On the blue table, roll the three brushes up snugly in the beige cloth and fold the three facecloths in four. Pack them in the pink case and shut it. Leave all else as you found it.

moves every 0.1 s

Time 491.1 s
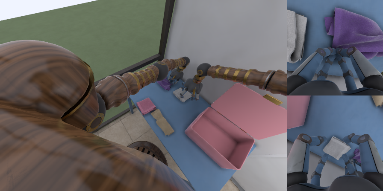C558 R593682366500600500457500590080t500450679i550500679m500550679r451500679e635560284 L578715427486599501402486488003t500513678i509501678m500490677r490501678e522603355 E535558

Lm500506497r507499496
Lt500494497i493498496
Lt500495497
Li494499497m501505498r506498497
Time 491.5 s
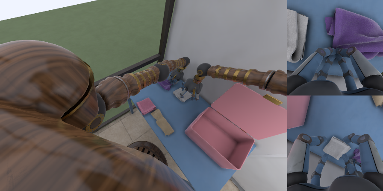C558 R593682366500600500457500590080t500450679i550500679m500550679r451500679e635560284 L578716426486599501402486488004t500513679i509501678m500490678r489502678e522603354 E535558

L496492494t500501499i500499498m500499499r500498498
L495486493t500512501i513498500m500487501r488498500e465501524
L492483493501500498500t500514501i520499502m500480502r480499502e459502529
L490484494500500497500t500515500i519499501m500482501r482500501e469500518
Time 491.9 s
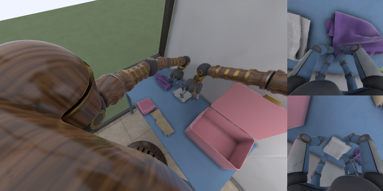C559 R593682366500600500457500590080t500450679i550500679m500550679r451500679e635560283 L577711425487599502402487488030t500526679i523500679m500476679r475500679e508604364 E535558

L491485495499501495500r489500501
L489487496499502493500t500504500
L488488497498502491500
L489489497498502492500
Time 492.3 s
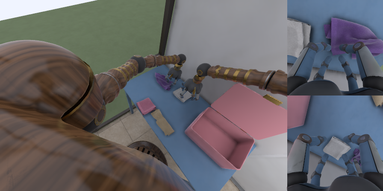C558 R593682366500600500457500590080t500450679i550500679m500550679r451500679e635560284 L573707424498600501400498491044t500532679i531500679m500469679r469500679e489605372 E535558

L493492498499501495500
hold
hold
hold
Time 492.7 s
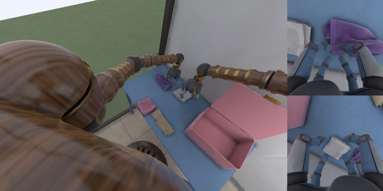C558 R593682366500600500457500590080t500450679i550500679m500550679r451500679e635560284 L572706424500600501400500491044t500532679i531500679m500469679r469500679e483606374 E535558

L501502502499497500500t500499500r501500500
L501507506499493500500i499500500m500501500
L501509507500492500500
L500508507500492500500
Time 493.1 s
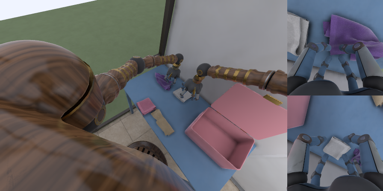C558 R593682366500600500457500590080t500450679i550500679m500550679r451500679e635560284 L573710427500600499402500482042t500531679i531500679m500469679r469500679e488606372 E535558

L500509505500495500500
L500510502501497500500
L500511499
L499510499
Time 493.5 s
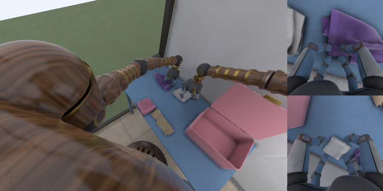C558 R593682366500600500457500590080t500450679i550500679m500550679r451500679e635560284 L573715428500600499403500478042t500531679i530500678m500469678r470500679e493608369 E535558

L499505498
Lr499500500
hold
hold
L499501498500500500500t500495500i496500500m500504500r504500500
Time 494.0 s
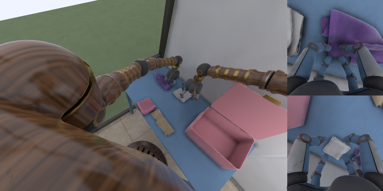C558 R593682366500600500457500590080t500450679i550500679m500550679r451500679e635560284 L573716429500600500403500478041t500530679i530500678m500470678r470500678e494608369 E535558

L499501497499500500500
L499501497t500495500m500504500
L499501497499500501500t500496500i496500500m500504500r504500500
Lt500496501m500504501r504500501
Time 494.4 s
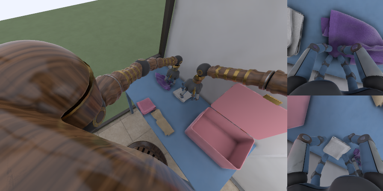C558 R593682366500600500457500590080t500450679i550500679m500550679r451500679e635560284 L573716429499600498403499478030t500524679i526500678m500474678r474500678e496608368 E535558

L499501497t500496501i496500501m500504501
Lt500495500i496500500m500504500r504500500
L498502497499500500500t500494499i495500500m500505500r505500500
Lt500494500i495500500m500505500r505500500
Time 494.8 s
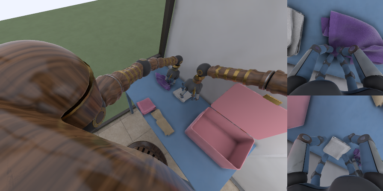C558 R593682366500600500457500590080t500450679i550500679m500550679r451500679e635560284 L573716429499600498403498478019t500518679i521500679m500480679r479500679e498608368 E535558

L498501496499500501500t500495500i496500500m500504500r504500500
L497501496t500495500i495500500m500505500r505500500
L497502496t500494500i495500500m500505500r505500500
L496502496t500499500i494501500m500505500r505501500
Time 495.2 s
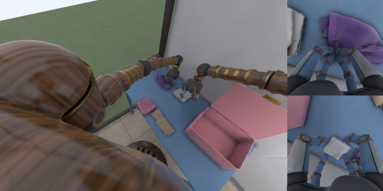C558 R593682366500600500457500590080t500450679i550500679m500550679r451500679e635560284 L573715429498600497403497478010t500514680i518499680m500484680r483499680e498607368 E535558

L496502496t500500499i498501499m500506499r501501499
L495503496t500495497i494501497m500505497r505501497
L495503496t500491496i490501495m500509495r509501495
L494502496t500488495i486501493m500513493r514500493
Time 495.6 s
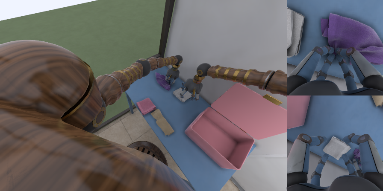C558 R593682366500600500457500590080t500450679i550500679m500550679r451500679e635560284 L572715429498600497403498478008t500513680i517499680m500485680r484499679e497608368 E535558

L494502496m500513493
hold
hold
hold
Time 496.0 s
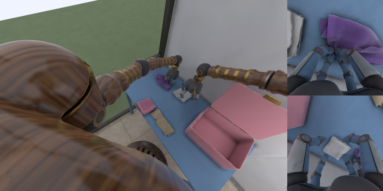C558 R593682366500600500457500590080t500450679i550500679m500550679r451500679e635560284 L571715429498600497403498478007t500511680i517498680m500485680r484498679e495608369 E535558

R495497498504497501500t500505500i495500500m500495500r505500500 L495493497500500500500
R491497496507494502500 L493484496501499500500
R490496494507493503500t500505500i495500500m500495500r505500500 L494478497501499499500i486502492e486493508
R490495494507493503500t500505500i495500500m500495500r505500500 L495475497501499499500
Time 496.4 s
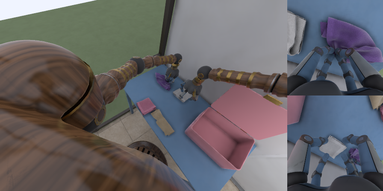C559 R590681365497600507450492586071t500455679i545500679m500545679r455500679e638559280 L569711427499600498403499477007t500512680i517498680m500485680r485499679e487607371 E535558

R491496494508493503500t500505500i495500500m500495500r505500500 L495475498501498499500
R491497495508492503500t500503499i497500499m500496499r504500499 L495477497
R491497495507493503500t500507497i490500496m500489496r511500496 L494477497500498500500
R491497495507493503500t500501500i499500500m500499500r501500500 L493477497500496500500
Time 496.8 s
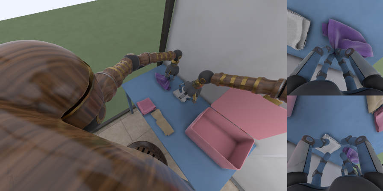C558 R585680364492598518442481579058t500462678i539500677m500538678r462500678e643560275 L567701427500600500403500474007t500512680i517498680m500485680r485499679e479604375 E535558

R491497495508493503500t500499501e507505491 L491478496500495500500
R490496495508493503500i503500502 L490479495500494500500
R490496495507493503500 L490479495500494500500
R491497494507493503500 L491479496499494500500e493493504
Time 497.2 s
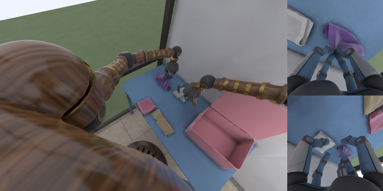C558 R581679363485595528434470569060t500461679i540500679m500540679r461500679e646560270 L563692426500600500406500466007t500512680i517498680m501485680r485499679e471602378 E535558

R491498494507492503500 L490479496499494500500
R491498495507492503500 L490479496500494500500
R490497495508493503500 L490480495500494500500
R491496495508493503500 L490479495499494500500
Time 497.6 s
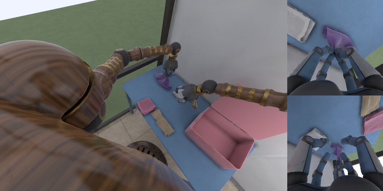C558 R576678361477590537428459555060t500461679i540500679m500540679r461500679e650563264 L558682425501600500410501456007t500512680i517499680m501485679r485499679e464599380 E535558

R491497495507493503500 L491479495499494500500
R491498495508494503500 L491479496500494501500
R491499497509495502500 L491479496500494501500e495492503
R492499499509495502500 L490479496499494500500
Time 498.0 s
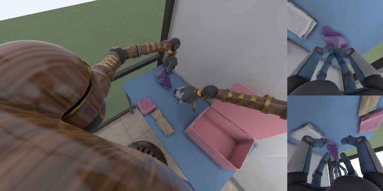C558 R572678361470584545425450543060t500461679i540500679m500540679r461500679e653568259 L554674423500600500415500448007t500512680i517499680m501485679r485499679e459597381 E535558

R491500499509495502500 L490479496499494500500
R491500499510496501500 L490480494500494500500
R492500499510496501500 L490480493500493500500
R492499499510496501500 L490480492499493500500
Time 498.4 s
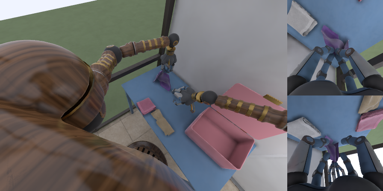C558 R569678361466577553423444532060t500461679i540500679m500540679r461500679e655578252 L551667422501600500419501441007t500512680i517499680m501485679r485498679e453595381 E535558

R491499499510496501500 L490481491499492501500
R491500500510496501500 L490481491500492501500
R492500500510496502500 L491480491500492500500e493495501
R493500500510496502500 L490481491500492500500e492495501
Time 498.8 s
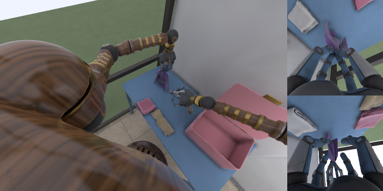C558 R564679362460567562423439516060t500461679i540500679m500540679r461500679e655590245 L546658418500600500428500430007t500512680i517499680m502485679r485498679e448593382 E535558

R492500499510496501500 L490481491500492500500e493497500
R492500499510496501500 L490481491499492500500e494498500
R491500500510496501500 L490481490499492501500
R492500500510496501500 L490481490500492501500
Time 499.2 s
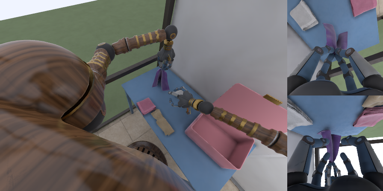C558 R561679363455557569423436502060t500461679i540500679m500540679r461500679e654601238 L541650414500600500438500422007t500512680i517500680m502485679r486498679e443591382 E535558

R492500500510496502500 L490480491500492500500
R492500499510496502500 L490481491499492500500m498513493
R491500499510496501500 L490481491499492500500e492488502
R492500500509496501500 L490482492500493500500e490478504
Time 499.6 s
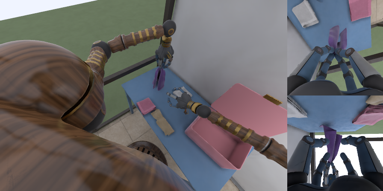C558 R557679363449545573424436487060t500461679i540500679m500540679r461500679e651611232 L537642411501600500448500415007t500512680i517500680m502485679r486498679e438588382 E535558

R496500500506498501500 L494488494500496500500e495484503
R499499499 L498495497
hold
hold
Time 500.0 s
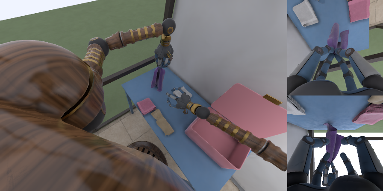C558 R556679364448542574425436484060t500461679i540500679m500540679r461500679e650614230 L536641410501600500450500414007t500512680i517500680m502485679r486498679e436584383 E535558

hold
hold
R499498499
hold
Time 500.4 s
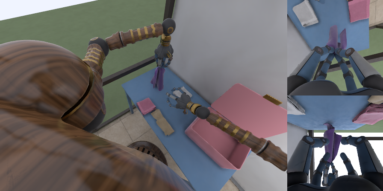C558 R556679364448542574425436484060t500461679i540500679m500540679r461500679e650614231 L536641410501600500449500414007t500512680i517500680m502485679r486498679e436584383 E535558

hold
R500499499
hold
hold
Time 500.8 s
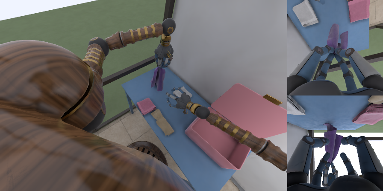C558 R556679364448542574425436484060t500461679i540500679m500540679r461500679e649614231 L536641410501600500449500414007t500512680i517500680m502485679r486498679e436584383 E535558

hold
hold
hold
hold
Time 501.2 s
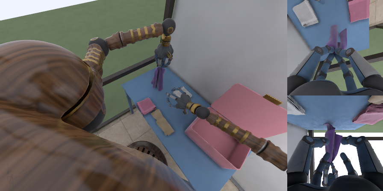C558 R556679364448542574425436484060t500461679i540500679m500540679r461500679e650614231 L536641410501600500449500414007t500512680i517500680m502485679r486498679e436584383 E535558

hold
hold
hold
hold
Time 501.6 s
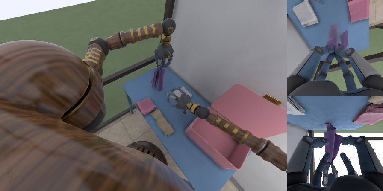C558 R556679364448542574425436484060t500461679i540500679m500540679r461500679e649614231 L536641410501600500449500414007t500512680i517500680m502485679r486498679e436584383 E535558

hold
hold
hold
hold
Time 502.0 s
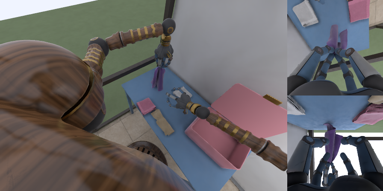C558 R556679364448542574425436484060t500461679i540500679m500540679r461500679e649614231 L536641410501600500449500414007t500512680i517500680m502485679r486498679e436584383 E535558

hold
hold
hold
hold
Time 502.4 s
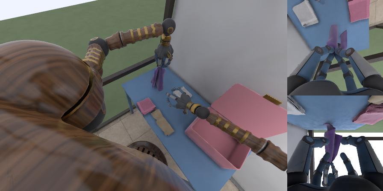C558 R556679364448542574425436484060t500461679i540500679m500540679r461500679e649614231 L536641410501600500449500414007t500512680i517500680m502485679r486498679e436584383 E535558

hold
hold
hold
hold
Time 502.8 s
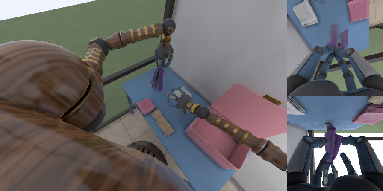C558 R556679364448542574425436484060t500461679i540500679m500540679r461500679e650614231 L536641410501600500449500414007t500512680i517500680m502485679r486498679e436584383 E535558

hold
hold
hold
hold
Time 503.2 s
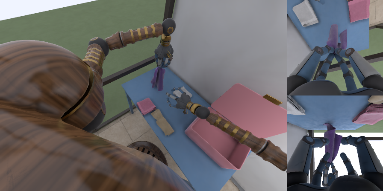C558 R556679364448542574425436484060t500461679i540500679m500540679r461500679e649614231 L536641410501600500449500414007t500512680i517500680m502485679r486498679e436584383 E535558

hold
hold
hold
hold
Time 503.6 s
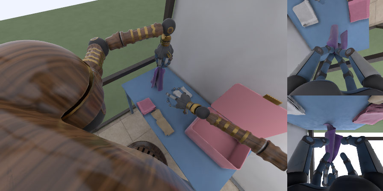C558 R556679364448542574425436484060t500461679i540500679m500540679r461500679e649614231 L536641410501600500449500414007t500512680i517500680m502485679r486498679e436584383 E535558

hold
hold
L500498498500506500500
L500497498500513500500
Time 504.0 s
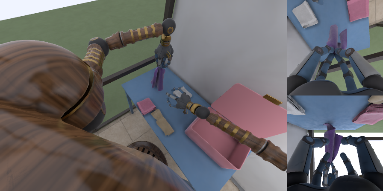C558 R556679364448542574425436484060t500461679i540500679m500540679r461500679e650614231 L536641410501600500446500416007t500512680i517500680m502485679r486498679e436584383 E535558

L500497499500515500500
L500497499500515500500
L500497499500515500500
L500497499500515500500
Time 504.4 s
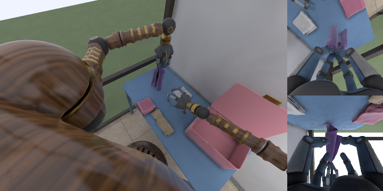C558 R556679364448542574425436484060t500461679i540500679m500540679r461500679e650614231 L536641410501600499428500430007t500512680i517499680m501486679r486499679e436583383 E535558

L500497498501515500500e504496502
L500498498501515500500
L500498498500515500500
L500497499500515500500
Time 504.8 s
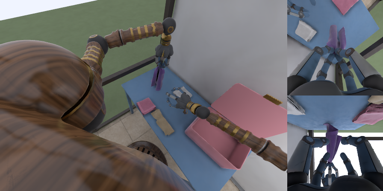C558 R556679364448542574425436484060t500461679i540500679m500540679r461500679e650614231 L536640410500600500412500452007t500512680i517499680m501486679r485499679e435581383 E535558

L500497499500516500500
L500497498500516500500
L500497498500515500500i486501493e502496501
L500497498500515501500
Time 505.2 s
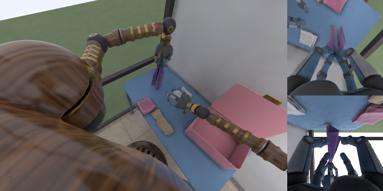C558 R556679364448542574425436484060t500461679i540500679m500540679r461500679e650614231 L536640410500600499404500471006t500512680i517499680m500486679r485500679e435580384 E535558

L500497499500515500500
L500498499500515500500
L500497499500515500500
L500497498500515500500
